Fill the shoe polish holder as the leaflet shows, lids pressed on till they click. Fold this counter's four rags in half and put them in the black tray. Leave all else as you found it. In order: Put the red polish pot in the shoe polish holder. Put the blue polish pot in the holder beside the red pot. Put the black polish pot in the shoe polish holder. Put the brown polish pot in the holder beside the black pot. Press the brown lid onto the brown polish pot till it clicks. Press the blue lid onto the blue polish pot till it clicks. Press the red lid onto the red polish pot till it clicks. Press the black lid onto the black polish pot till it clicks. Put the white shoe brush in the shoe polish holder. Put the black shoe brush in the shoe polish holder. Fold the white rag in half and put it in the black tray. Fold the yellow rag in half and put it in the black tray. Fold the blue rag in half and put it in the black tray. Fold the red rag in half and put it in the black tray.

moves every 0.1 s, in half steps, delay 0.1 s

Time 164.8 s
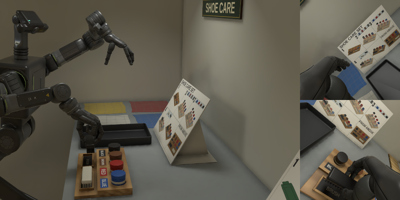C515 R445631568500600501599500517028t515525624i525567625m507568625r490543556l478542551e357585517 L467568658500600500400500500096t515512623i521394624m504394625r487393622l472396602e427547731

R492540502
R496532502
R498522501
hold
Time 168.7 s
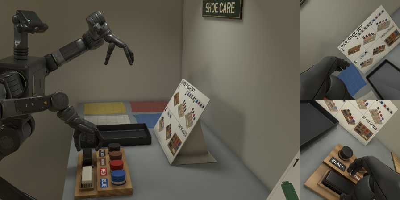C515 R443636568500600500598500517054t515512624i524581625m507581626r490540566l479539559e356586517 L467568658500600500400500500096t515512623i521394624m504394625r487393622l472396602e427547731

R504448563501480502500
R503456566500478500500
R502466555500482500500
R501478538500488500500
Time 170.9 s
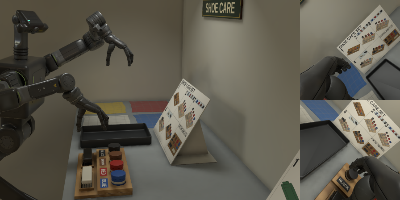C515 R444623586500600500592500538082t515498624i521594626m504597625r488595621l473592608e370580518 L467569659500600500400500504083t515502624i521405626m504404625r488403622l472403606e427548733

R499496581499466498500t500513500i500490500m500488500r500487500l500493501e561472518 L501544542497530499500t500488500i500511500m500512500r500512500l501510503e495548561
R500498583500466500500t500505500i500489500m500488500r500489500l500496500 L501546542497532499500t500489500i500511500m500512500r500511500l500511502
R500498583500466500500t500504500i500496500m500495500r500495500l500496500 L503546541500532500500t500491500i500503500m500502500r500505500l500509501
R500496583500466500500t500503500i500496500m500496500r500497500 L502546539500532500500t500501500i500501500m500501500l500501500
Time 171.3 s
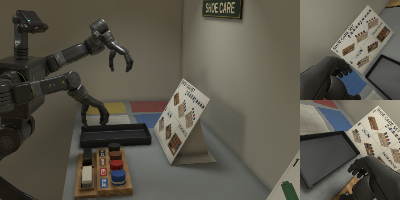C515 R445623600500600500582500557054t515513624i521581626m504582625r488581621l473584609e382575521 L468578666500600500403500523055t515488624i521419626m504419625r488418622l473414609e426557745

R497498582502466499500 L502546539500532500500t500499500i500502500m500502500r500502500l500504500
R496498583502466499500i500497500 L501546540498532501500t500490498i500508499m500505499
R491500583500466500500t501510499i500493499m500496499e567480542 L501544542500532500500t500499500i500502500m500502500l500501500
R486502586500468500500t500501500i500500499m500499500e569478546 L501544540500532500500t500493500i500504500m500503500l500501500
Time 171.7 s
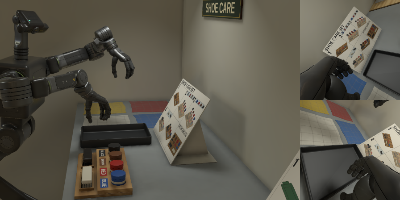C515 R445623616500600500567500574047t515515624i521578626m504578625r488578621l473580609e395572527 L469587674500600500410500544046t515483624i521423625m504422625r488422622l473419609e424567755

R479504590500468500500i500502500e570480552 L501546540500532500500t500504500i500498500m500500501
R473508591502470499500e567486555 L501546540498532501500t500502500
R468510591502470499500m500501500 L502546539500532500500t500504500m500499500
R468510591502470499500 L502544539500532500500
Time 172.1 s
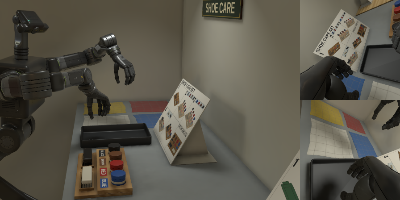C515 R442624633500600500550500587045t515517624i521577625m504577625r488578621l473580609e409568537 L470596681500600500422500562044t515482624i521424625m504423626r488422622l472420609e419575763

R468508591500470500500 L502546539500532500500i500499500
R468510591500470500500 L501548538500532500500e474530527
R467510593500468500500 L500550536500532500500
R468510591502468499500 L499554532500532500500
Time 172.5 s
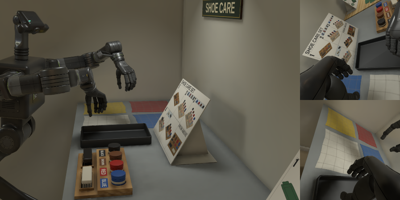C515 R436626651500600500531500595046t515517624i521578626m504577625r488578621l473580609e422567551 L471606689500600500437500578046t515483624i521423625m504423625r488422622l472420609e414582769

R467510589502470499500 L498562526500532500500
R467510589502470499500e542508591 L498566521499532498500
R468512591500470500500e539508593 L498568517499532498500
R470520585500472500500e533516594 L496570518500532500500
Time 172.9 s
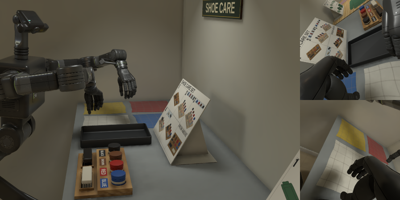C515 R430629669500600500510500599046t515517624i521578626m504577625r488578621l473580609e431568568 L471618694500600500455500589046t515483624i521423625m504423625r488422622l472420609e411589772

R471528583502478499500e526522590 L495572516500532500500
R471538576503484501500e521530584 L494572514500532500500
R473546570503488501500e515532578 L496568513499530498500
R478544558503492501500 L497558511500526500500
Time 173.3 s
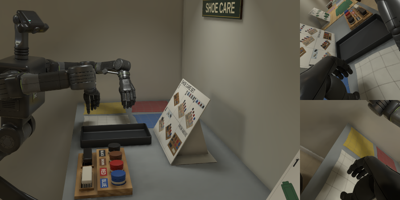C515 R425634686500600500494500600046t515517624i521578626m504577625r488578621l473580609e437572586 L470632698500600499475501597046t515483624i521423625m504423625r488422622l472420609e409595772

R485530541504494498500 L497540508500518500500
R491518522 L497522504500512500500
R495506507
hold
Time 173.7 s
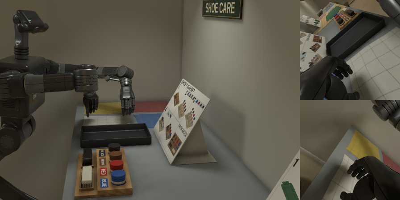C515 R422641696500600501490499599046t515517624i521578626m504577625r488578621l473580609e439577596 L470641700500600499489501599046t515483624i521423625m504423625r488422622l472420609e409599771

hold
L497498499
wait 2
R498498496 L498498496
R499498494
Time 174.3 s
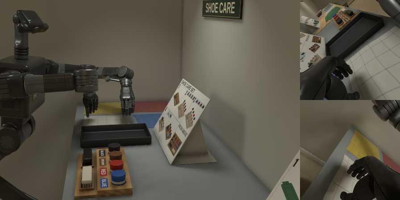C515 R422641696500600501490499599046t515517624i521578626m504577625r488578621l473580609e439577596 L470642700500600499490501599046t515483624i521423625m504423625r488422622l472420609e409600771

L497496495
hold
hold
hold
R497502499 L499502498
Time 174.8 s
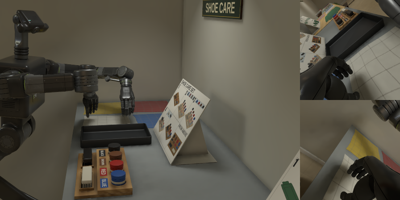C515 R422641695500600501490499599046t515517624i521578626m504577625r488578621l473580609e439577595 L470641700500600499490501599046t515483624i521423625m504423625r488422622l472420609e410600771

R497506499 L499506498
R497512499 L497512499
R499516498 L497516499
R497520499 L497520499
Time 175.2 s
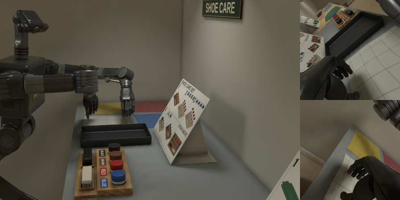C515 R422643695500600501490499599046t515517624i521578626m504577625r488578621l473580609e439578596 L470643700500600499490501599046t515483624i521423625m504423625r488422622l472420609e409600771

R497522499 L499522498
R497522499 L499522498
R497522499 L499522498
R498522501 L497520499
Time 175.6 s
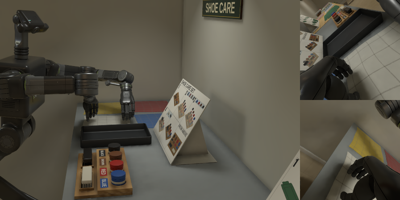C515 R422648696500600501490499599046t515517624i521578626m504577625r488578621l473580609e439581596 L470648700500600499489501599046t515483624i521423625m504423625r488422622l472420609e409602771

R498520501 L497518499
R499516498 L499514498
R499508498e500500504 L499510498
R499504498
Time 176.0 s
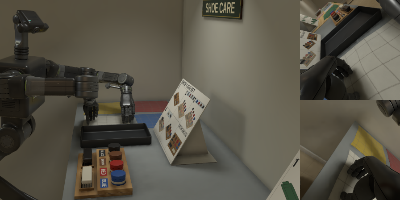C515 R422652696500600501490499599046t515517624i521578626m504577625r488578621l473580609e439583597 L470652700500600499490501599046t515483624i521423625m504423625r488422622l472420609e409604770

hold
hold
L497500499
R499502498 L497502499
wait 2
Rt500504500i500498500m500499500r500495500l500496500 Lt500497500i500501500m500501500r500504500l500504500
Rt500511498i500494499m500497499r500494500l500494500 Lt501489499i500505500m500503500r500506500l500506500
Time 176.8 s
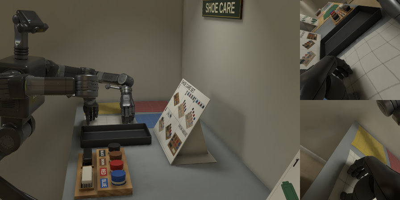C515 R422652696500600501490499599046t515516624i521578626m504577625r488578621l473580609e439583597 L470652700500600499490501599046t515483624i521423625m504423625r488422622l472420609e409604770

Rt501518497i499491499m500495499 Lt501482497i500509499m500505499
Rt501519496i499491498m500495499r500497500l500497500 L499502498t502480496i500510499m500506499r500503500l500503500
Rt501518496i500489498m500494499r500497500l500496500 Lt501482495i500510498m500509498r500504500l500504500
Rt499489503i500502501m500500501r500502500l500502500 Lt499512503i500496501m500502501r500498500l500498500
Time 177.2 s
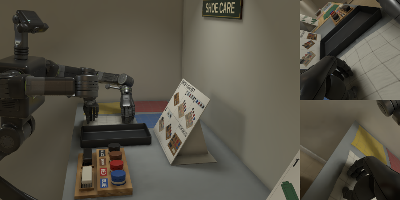C515 R422652696500600501490499599026t516531622i521572625m504573624r488572621l473574609e439583597 L470652700500600499490501599026t516468622i521431624m504425625r488428622l472426609e409604770

R498500496t499485504m500502501
Rt499485503i500508502
Ri501504501m500500501r500499500l500499500 Lt500506501i500498501m500501501r500501500l500501500
Rt500492501m500499500 Lt500505501
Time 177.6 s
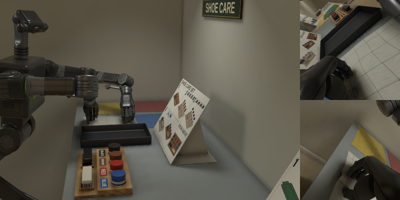C515 R422652696500600502490498599030t515527623i521572625m504573625r488574621l473576610e439583597 L470652700500600498490502599032t515474624i521428625m504428625r488426622l472425609e409604770

Rt500497501i500499500m500501500r500495500l500496500 Lt500501500i500501500r500505500l500505500
Rt500505499i500495499m500499499r500494500l500494500 Lt500493499i500504499m500502499r500506500l500506500
Rt501512497i500492498m500497499 Lt501487497i500507498m500504498
Rt501518495i500489497m500495498 Lt501486497m500504499r500503500
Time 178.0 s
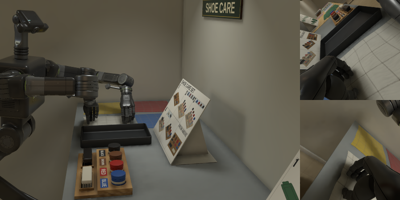C515 R422652696500600501490499599031t515526624i521571626m504573625r488569621l472572610e439583597 L470652700500600498490502599031t515475624i521429625m504428625r488431622l472429609e409604770

Rm500496499 Lt501491498r500502500l500502500
Rt502516495i499490498m500495499r500498500l500498500 Lt501491498i500506499m500504500r500502500
Rt501508498i499493499m500496500 Lt500495499r500502500l500502500
Rt501509497i500493498m500495499r500497500l500497500 Lt501489496i500507499m500507499r500502500l500502500
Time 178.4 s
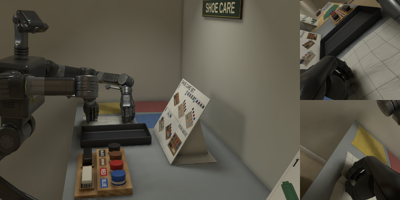C515 R422653696500600501490499599006t516544619i521561623m504567623r488566621l472568610e439583597 L470652700500600498490502599013t516461621i521436624m504431624r488435622l472432609e409604770

Rt501506499m500496500r500496500l500496500 Lr500503500l500503500
Rt501506498i500492498m500497500 Lt501491496i499506498m500507498r500503500l501503500
Rt500504499r500497500l500497500 Lt500494498i499505499m500505499r500503500l501503500
Rt501509497i499490498m500497500r500498500l500497500 Lt501489496i499509498m500505499
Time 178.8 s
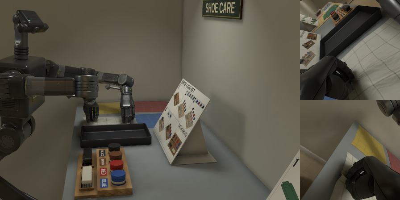C515 R422652696500600501490499599000t517546619i521561624m504562623r488562621l472564610e439583597 L470653700500600499490501599000t516454619i521440623m504438623r488438622l472436609e409604770

Rr500498500 Lr500502500l500502500
Rt502517492i499485495m500494499r500497500l500498500 Lt503482491i500514495m500505498r500502500l500503500
Rl500498500 Lm500505499r500503500
Rt503520489i500482493m500494498r500497500l500497500 Lt503480489i500516494m501506498l500502500
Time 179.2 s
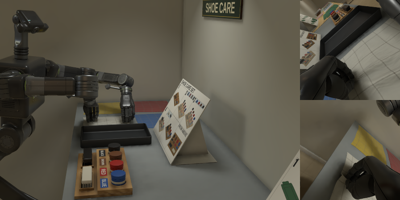C515 R422652696500600501490499599000t516547620i520560625m504559623r488559621l472561610e439583597 L470652700500600499490501599000t516453620i521440624m504441623r488440622l473439609e409604770

Rt503520489i500482493 Li499517494r500502500l500502500
Ri499481493m501494498r500498500 Lt503479489m500506498r500502500
Rt503519490r500498500l500498500 Lm500506498
Ri499480492m500495498 Li499518493l500501500
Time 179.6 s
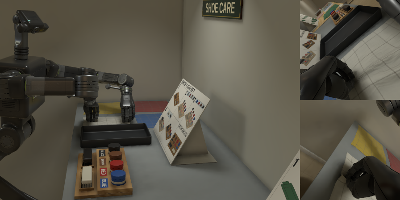C515 R422652696500600502490498599000t516550619i521559625m504556623r488556621l472558610e439583597 L470652700500600499489501599000t517453620i521440625m504443623r488443622l473441610e409604770

Rt504520489i500480492m500495498r500498500l500498500 Lt503478488i499519493m501506498r500501500l500502500
Lm500507498r500501500
R496502497t503520488i499479491m500496499r500498500l501498500
Rt504521488 Lt502477487i497520492m500507497r500502500l500501500
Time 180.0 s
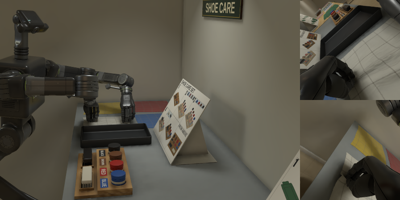C515 R422652696500600502490498599000t516550619i521559625m504553622r488554621l472556610e439583597 L470652700500600499489501599000t517452620i522440625m504443624r488445622l472443610e409604770

hold
Ri495484493 Li498520492m501507497
Rt504513492i495488495m501496498r500499500l500499500
Rt500484509i498505503m500502503r500498500l500497500
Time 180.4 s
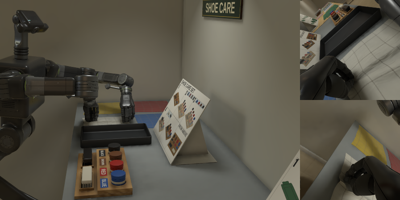C515 R422653696500600501490499599000t515558616i523550622m504553623r488553621l473555610e439583597 L470652700500600499490501599000t515452620i519440625m504444624r488446622l472444609e409604770

Rt502486509i501502502m501499502r500495500l500494500
Rt502486508i501500502m501497501
Rt502489506i500498501m501495500r500496500
Ri499496500m501495500 L499500498
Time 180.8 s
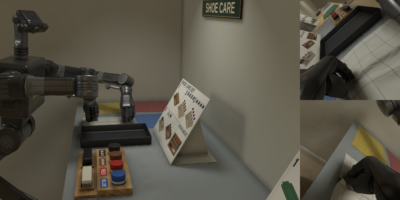C515 R422652696500600501490499599000t514557619i522552625m503553625r488549622l472550610e439583597 L470652700500600499490501599000t516452620i520440625m504444624r488446622l472444609e409604770

R497498499t501491505i499495499m501494500 L499498498
Rt502498500i498492497m501496498 L499496498l500501500
Rt504512493i497483493m501492495
R498500496t506526484i496475488m502486492
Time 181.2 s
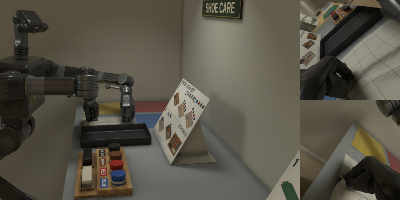C515 R422652696500600501490499599000t514556621i522553627m503551627r488547622l473548610e439583597 L470652700500600499490501599000t516452620i520440625m504444624r488446622l472444610e409604770

R499496498t506525486m502486493
R499496498
hold
hold
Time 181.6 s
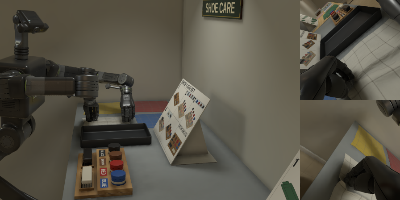C515 R422652696500600501490499599000t514558620i522551626m503550626r488547622l473548610e439583597 L470652700500600499490501599000t516452620i520440625m504444624r488446622l472445609e409604770

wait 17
R497496499 L497496499
R497492499 L497492499
R497486499 L499486498
R498482496 L498480496
R498478496 L498478496
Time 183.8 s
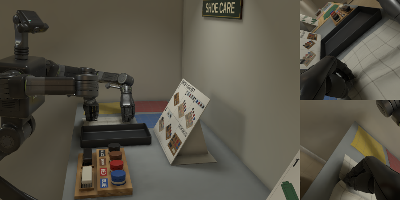C515 R422651696500600501490499599000t514558620i522551626m503550626r488547622l473548610e439582597 L470651700500600499490501599000t516452620i520440625m504444624r488446622l472445609e409604770

R498478496 L498476496
R498478496 L501476497
R499480498 L499476498
R499484498 L498482496
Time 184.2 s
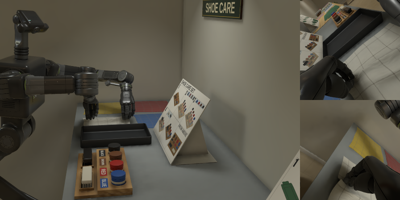C515 R422647696500600501490499599000t514558620i522551626m503550626r488547622l473548610e439580596 L470647700500600499490501599000t516452620i520440625m504444624r488446622l472445609e409602770

R497488499 L498488496
hold
Rt501485505i499500499m500501499r500504500l500504500 L499496498
Rt500485505
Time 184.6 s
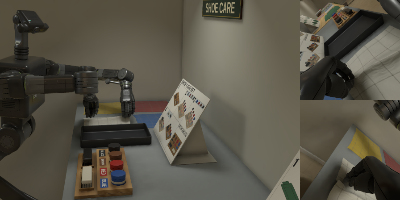C515 R422645696500600501490499599000t514558620i522551626m503550626r488547622l473548610e439579596 L470645700500600499490501599000t516452620i520440625m504444624r488446622l472445609e409602770

Ri500500499m500501500
Rt500490503i500497499m500498499
Rt499489503i500498500m500499500
Rt499489503i500499500
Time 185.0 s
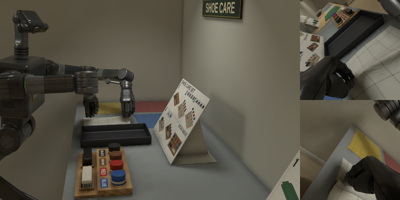C515 R422645696500600501490499599000t514556620i523552625m503551626r488551622l473552610e439579596 L470645700500600499490501599000t516452620i520440625m504444624r488446622l472445609e409602770

Rt499489503i500499500
Ri501500501
Rt498490503
Rt498490502
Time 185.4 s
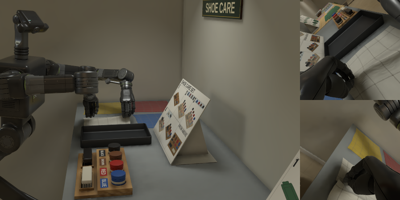C515 R422645696500600501490499599000t514554620i524551626m503550626r488551622l473552610e439579596 L470645700500600499490501599000t516452620i520440625m504444624r488446622l472445609e409602770

Rt497489502i501501500
Rt497490502
Rt497493502i501501500m500501500
Rt497492503i501505502m499502501r500501500l500502500
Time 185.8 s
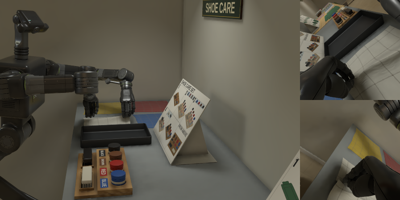C515 R422645696500600501490499599000t514551619i524549625m503548625r488551622l473552610e439579596 L470645700500600499490501599000t516452620i520440625m504444624r488446622l472445609e409602770

R500498496t496484504i502510503m499509502r499508501l499508500
R501498493t496472504i503519504m499516502r499514501l499515500
R504500491500498500500t496467503i502523502m499520502r499516500l500518500
R504500491502496499500t499479501i500517501m501512500r501509499
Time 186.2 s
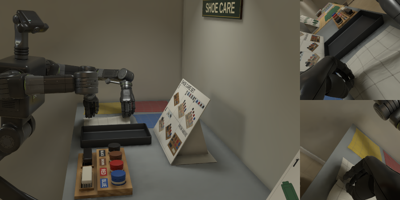C515 R422645695500600501490499599012t511533622i527562628m502559627r487561622l472563610e439579596 L470645700500600499490501599000t516452620i520440625m504444624r488446622l472445609e409602770

R505500488t501491500i499511499m501510499r501509499l501508499
R505500488503498501500t502498501i499505499m501506499
R507502487503498501500t502500501i498501498m501504499r500505500l500502500
R506502490t502501501i497498499
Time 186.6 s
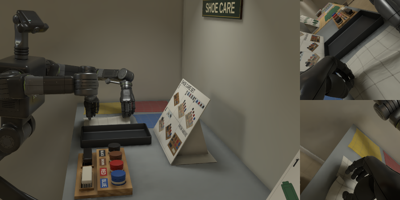C515 R424645694500600503488497599039t511519623i526575628m503572626r488572621l473574609e439580593 L470645700500600499490501599000t516452620i520440625m504444624r488446622l472445609e409602770

R504500491500498500500i497498499
R502498495500498500500t502501500
Rt501501500i499499499
hold
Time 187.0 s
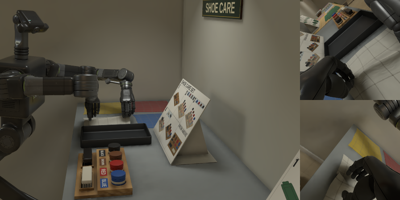C515 R425646692500600503486497599037t514520624i522573626m504572625r488573621l472575609e439581592 L470645700500600499490501599000t516452620i520440625m504444624r488446622l472445609e409602770

Rt501501501
Ri499500500
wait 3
R496502497
R496506497
R498514496
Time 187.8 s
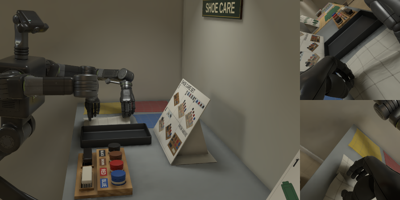C515 R425646692500600503486497599036t515521624i521572626m504572625r488573621l472575609e439581592 L470645700500600499490501599000t516452620i520440625m504444624r488446622l472445609e409602770

R499520498
R499524498
R497522499e501510506
R497516499e500506504
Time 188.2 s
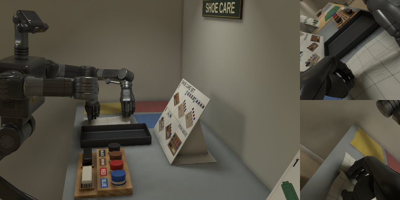C515 R425650692500600503486497599036t515521624i521572626m504572625r488573621l472575609e439584592 L470645700500600499490501599000t516452620i520440625m504444624r488446622l472445609e409602770

R499512498e500504504
hold
hold
hold
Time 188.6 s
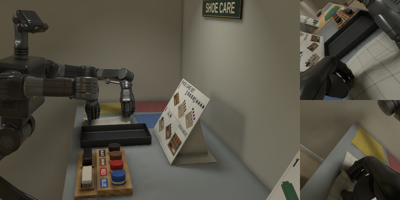C515 R425652692500600503486497599036t515521624i521572626m504572625r488573621l472575609e439584593 L470645700500600499490501599000t516452620i520440625m504444624r488446622l472445609e409602770

Rt500502500i500498500m500498500r500498500l500498500
Rt500506499i500496499r500493500l500493500
Rt501511498i500493498m500497499
Rt501515497i500492498m500497499
Rt501516497i500494499m500497499
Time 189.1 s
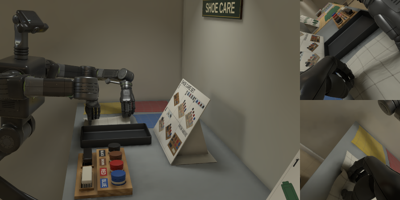C515 R425652692500600502486498599030t515524624i521567624m504570625r488567621l472568609e439584593 L470645700500600499490501599000t516452620i520440625m504444624r488446622l472445609e409602770

Rt501520494i499492498m500495499r500498500l500498500
R496500500t501518494i499491498m500494499r500497500l500497500
Rt501511496m500494499r500496500l500496500
Rt500501501i500497500r500496500l500496500
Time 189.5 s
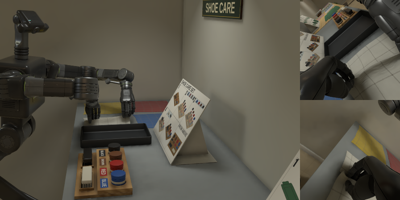C515 R425653693500600503486497599002t516544619i520559623m504564624r488564621l472566609e439584593 L470645700500600499490501599000t516452620i520440625m504444624r488446622l472445609e409602770

Rt500497502i501498500m500499500r500496500l500496500
Rt500495503i501499501m500500501
Rt499494502r500497500l501497500
Rt500497502m500499501
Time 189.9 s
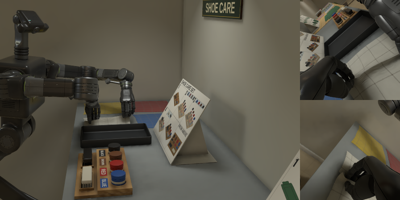C515 R425653692500600503486497599004t516541621i521558624m504562624r488559621l472561609e439584592 L470645700500600499490501599000t516452620i520440625m504444624r488446622l472445609e409602770

Ri500499500r500498500l500498500
Rt500502500i500498500m500498500
Rt501508497i500495498m500496499r500498500l500498500
Rt501511496i499493498m501495499r500498500
Rt502518492i499490496m501494498l500498500
